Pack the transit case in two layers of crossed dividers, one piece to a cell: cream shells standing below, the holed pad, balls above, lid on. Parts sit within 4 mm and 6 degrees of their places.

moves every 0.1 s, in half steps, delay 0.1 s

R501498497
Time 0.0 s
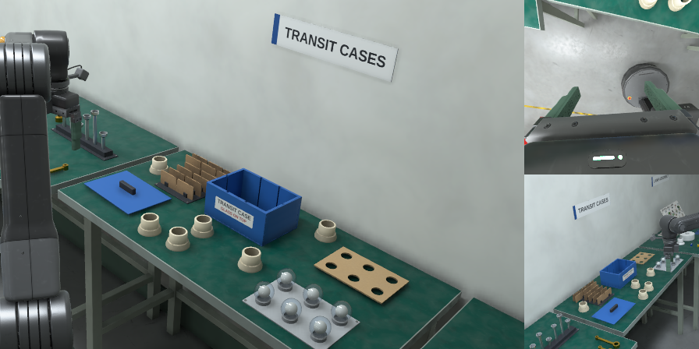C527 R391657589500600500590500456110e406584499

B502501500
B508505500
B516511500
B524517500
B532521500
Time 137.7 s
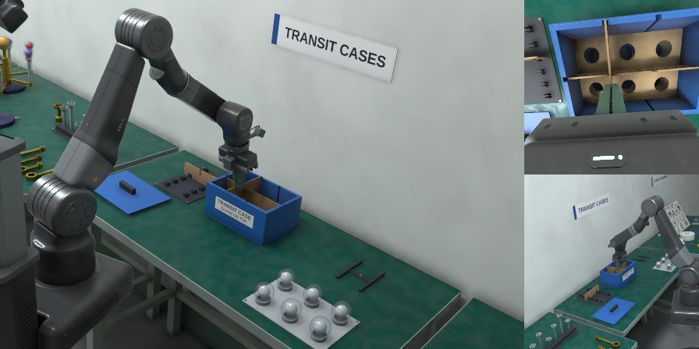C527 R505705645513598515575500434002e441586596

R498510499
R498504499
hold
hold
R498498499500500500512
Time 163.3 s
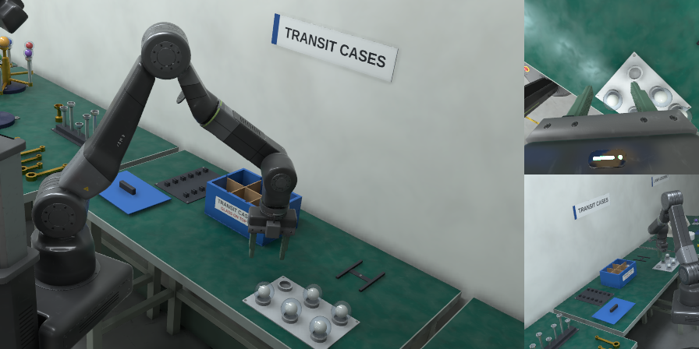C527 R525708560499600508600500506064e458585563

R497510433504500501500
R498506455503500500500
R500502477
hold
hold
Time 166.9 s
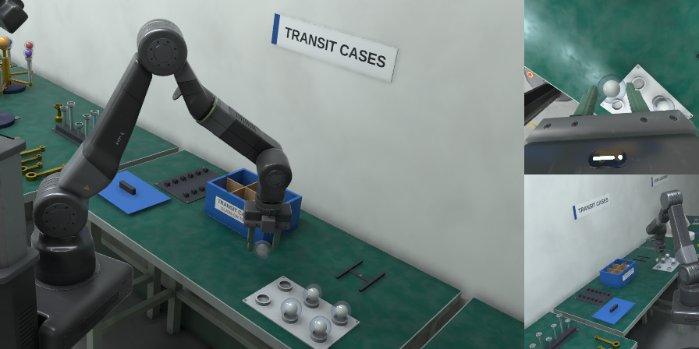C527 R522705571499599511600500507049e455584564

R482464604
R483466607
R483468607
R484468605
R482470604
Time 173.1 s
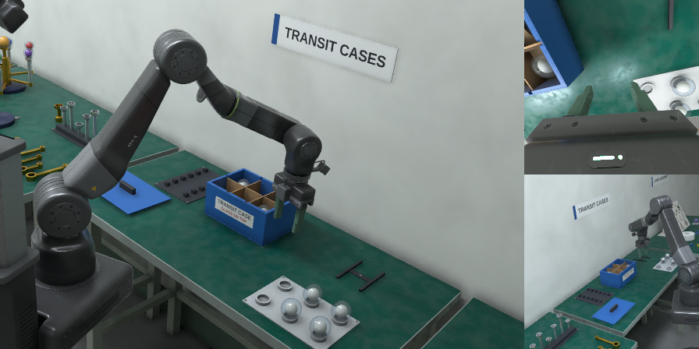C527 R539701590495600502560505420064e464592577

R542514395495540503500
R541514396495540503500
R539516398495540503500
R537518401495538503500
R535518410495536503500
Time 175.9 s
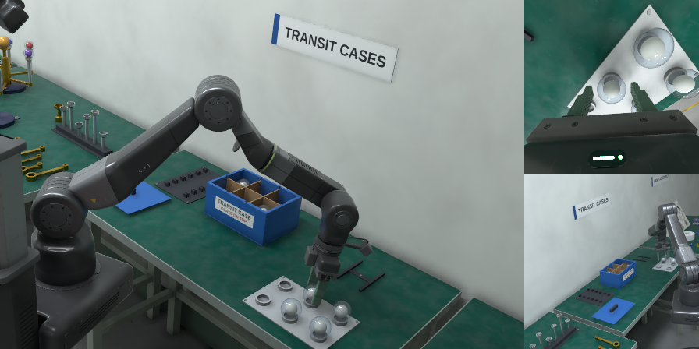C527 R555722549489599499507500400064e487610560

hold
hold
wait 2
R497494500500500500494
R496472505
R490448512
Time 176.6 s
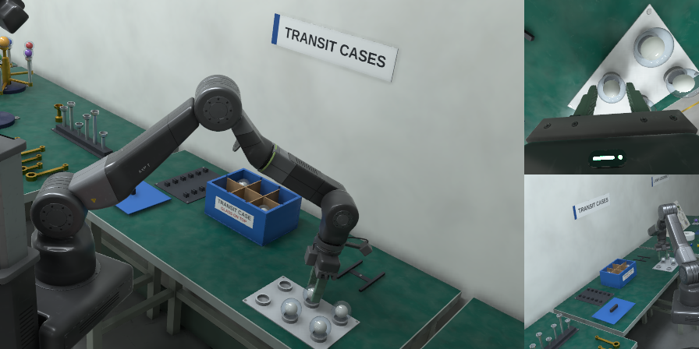C527 R555722549489599499507500400049e487610560

R475436537
R460436562
R452444582
R448454586
R446462588
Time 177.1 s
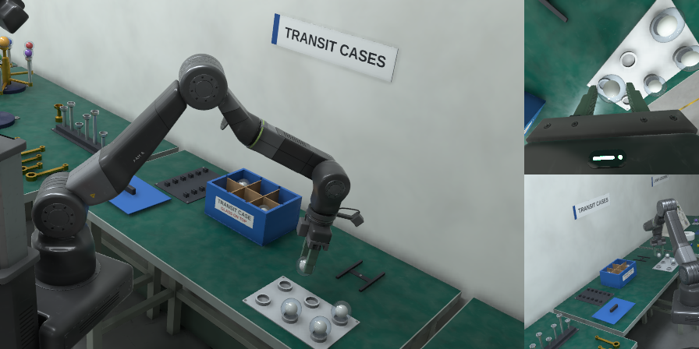C527 R548708561489599499506500400049e476599565

R445464590
R444468588
R442470590
R444472591
R444474591
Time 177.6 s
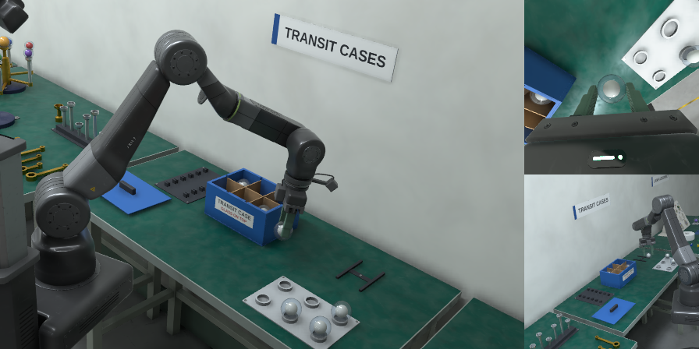C527 R534699585489599499507500400049e463590575

R444476591
R441478591
R443480593
R443482593
R443484593
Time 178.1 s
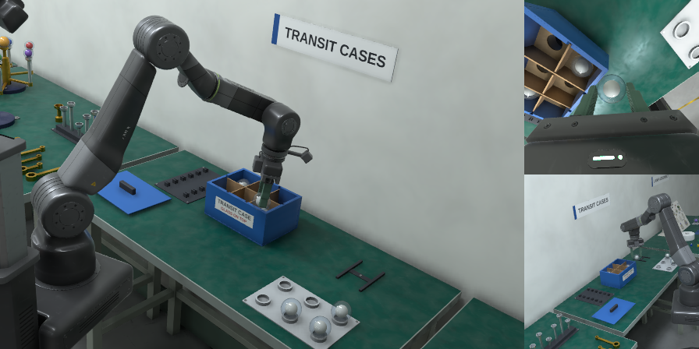C527 R519693610489599499506500400049e451586583

R441486591
R441490591
R443492593
R445498587
R451504576
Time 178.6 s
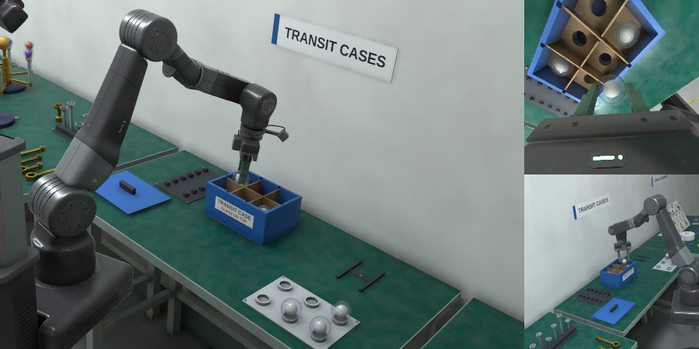C527 R504691635489599499507499400049e443586592

R464512553
R479516532
R491512514
hold
hold
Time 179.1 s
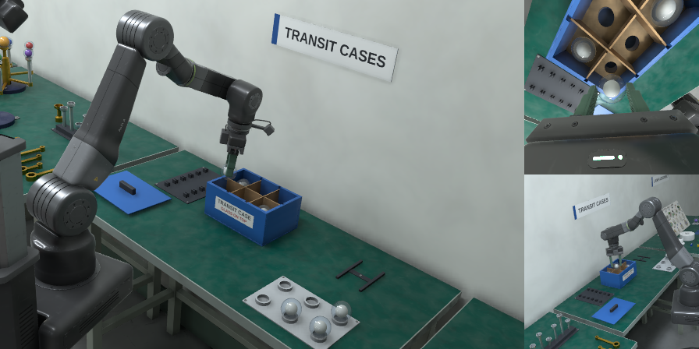C527 R496694649489599499506500400049e441588599

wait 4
R498496496
hold
hold
hold
R500522500
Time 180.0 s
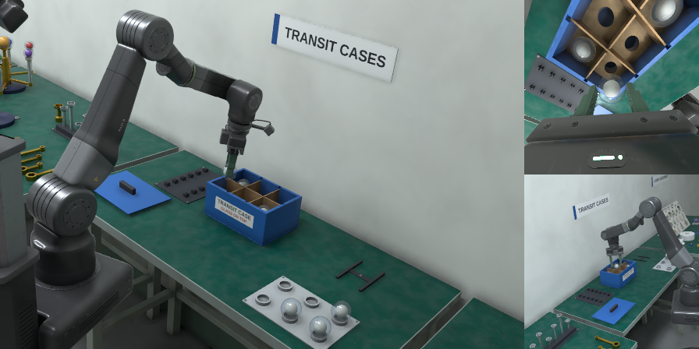C527 R496694648489599499506500400049e441587599

R502544501
R502550501
R498542499
R497536497
R498534499
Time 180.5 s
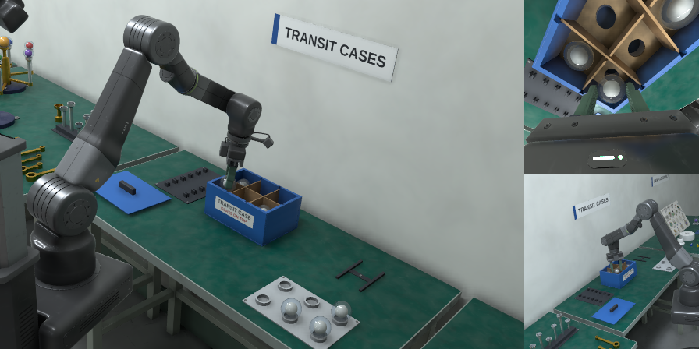C527 R496705648488599499507500400049e444591602

R498528499
R498524499
R496518499
R496512499
hold
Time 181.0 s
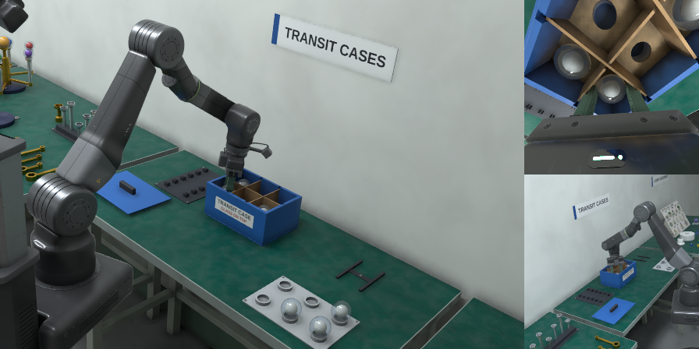C527 R496712649489599499507500400049e446594605

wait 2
R498500499500500500510
R498500499500500500503
R498496499
R498482499
R498462499
R497438500
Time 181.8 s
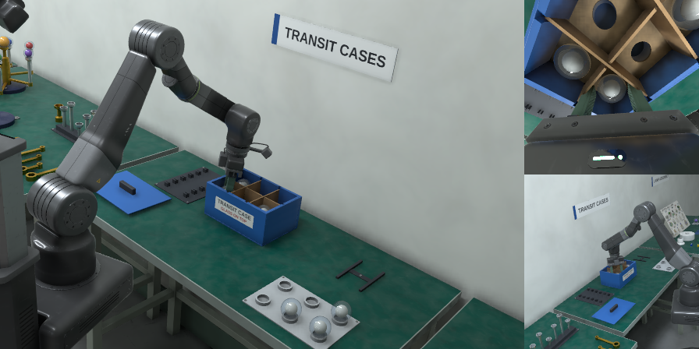C527 R496711648488599499507500400052e446594605

R498434493
R511448465
R526466433501498498500
R534484411
R535496403498498499512
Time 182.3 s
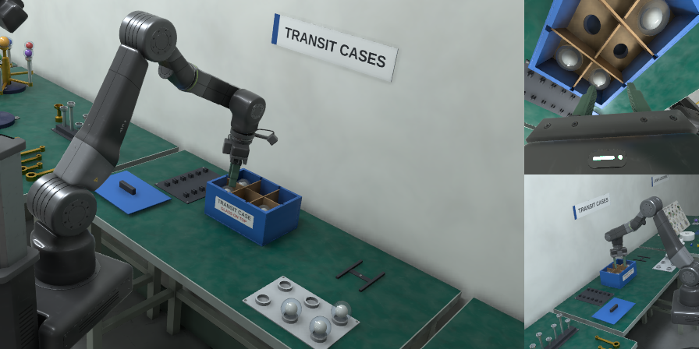C527 R500698639489599500507501400052e443587597

R537502401
R537504401
R537506401498498499500
R537508401
R535510403
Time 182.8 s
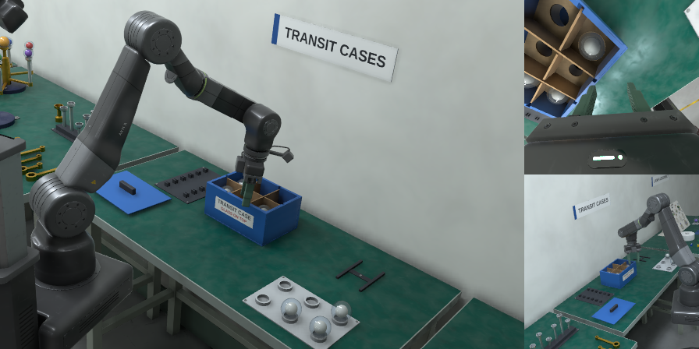C527 R510699613490599499509500400052e447585586

R535510403500500497500
R535510403498498496500
R535510403
R535510403
R535510403
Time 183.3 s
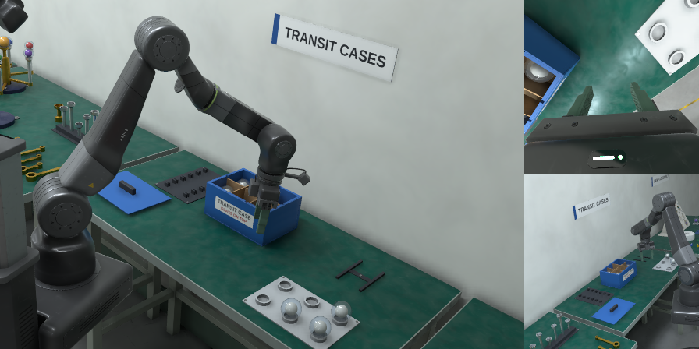C527 R520702587491600498510499400064e454585576

R535512403498498499500
R535512403497498497500
R535512403
R534512404
R536514405498498499500
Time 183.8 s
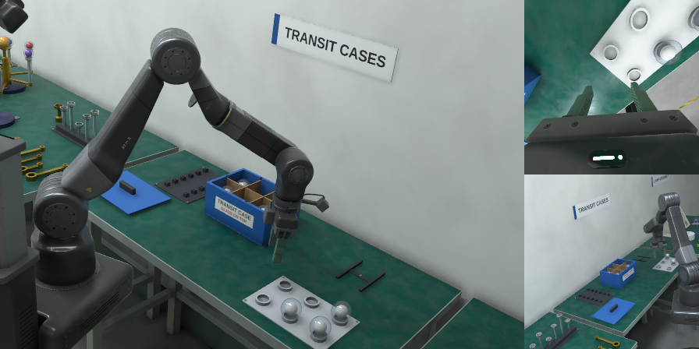C527 R531705561492600497511498401064e462588566

R536514405
R533512408500498497500
R530512419
R523510436
R515506456498500499500
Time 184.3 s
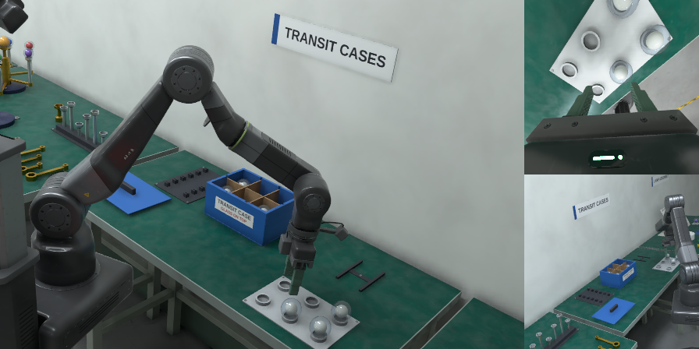C527 R540709537493600497512498401064e471594555

R508502478
hold
hold
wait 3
R497498503
hold
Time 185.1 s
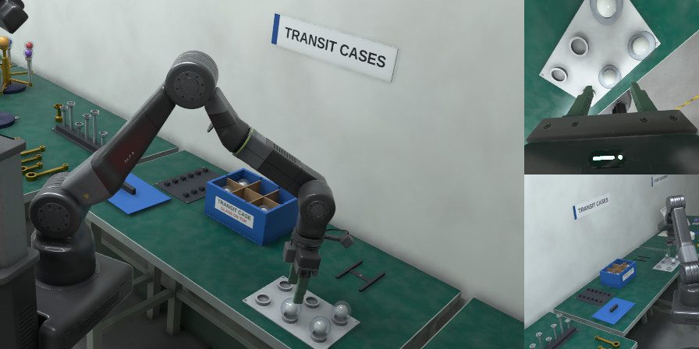C527 R541710533493600497512498401064e473596552

hold
hold
R499518502
R497538503
R497546503
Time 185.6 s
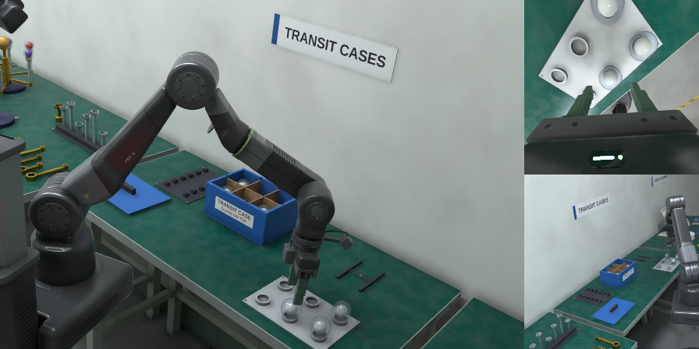C527 R541713533493600497512498401064e474596552

R497542500
R497534500
R497526500
R497512500
hold
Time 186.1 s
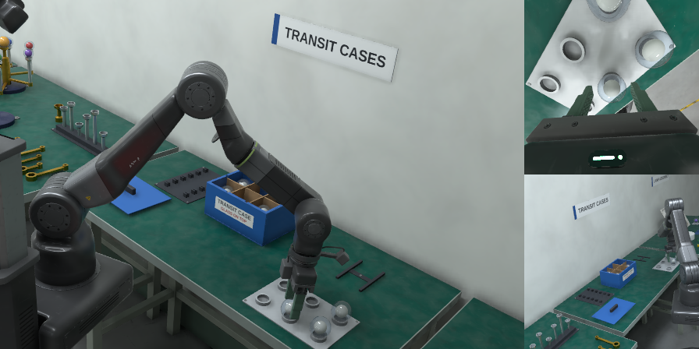C527 R541722533493600497512498401064e479601552

hold
R499500502500500500481
hold
hold
R498498499
hold
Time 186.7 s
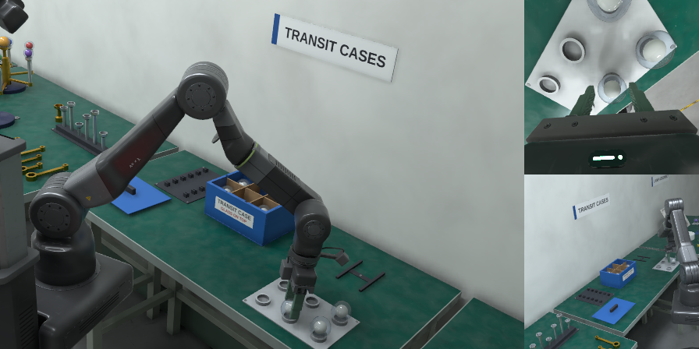C527 R541722533493600497512498401049e479601552

hold
R497494503498500499494
R495472509
R492450522
R482442550
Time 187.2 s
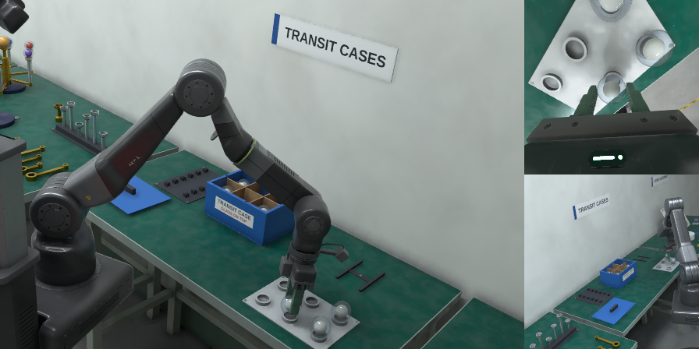C527 R541719535494600496512497401049e478600553

R474446579
R470452597
R468460600
R468464600
R468466603502500501500
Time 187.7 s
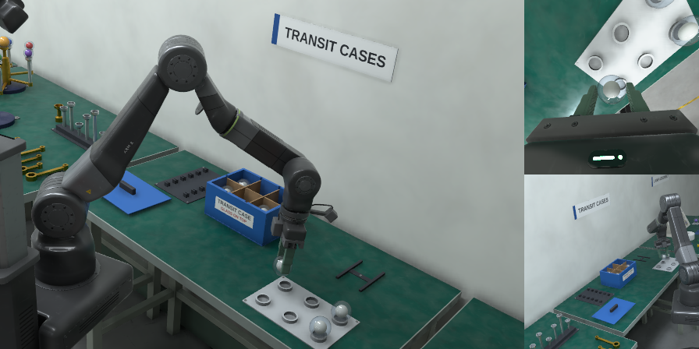C527 R534707557494600496512496401049e466591563

R468466603
R468468603
R466470602
R465474603
R467474604
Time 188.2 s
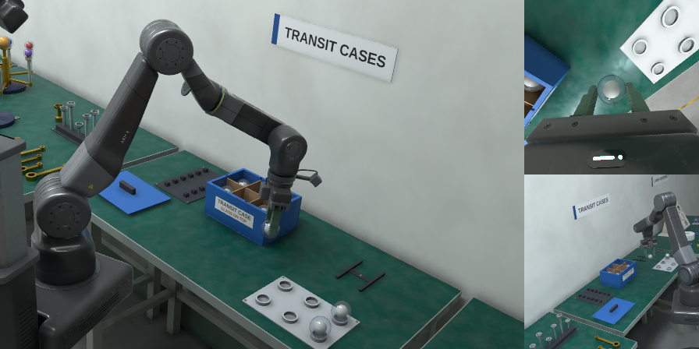C527 R526699585493600496512497401049e456586573

R467474604
R467476604
R467480604
R467482604
R467484604
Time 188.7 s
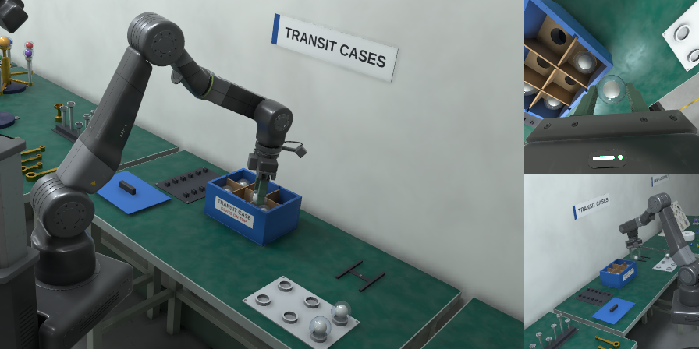C527 R517693613493600496512497401049e449585584

R466490599
R469498588
R478508562
R485514537
R492510516
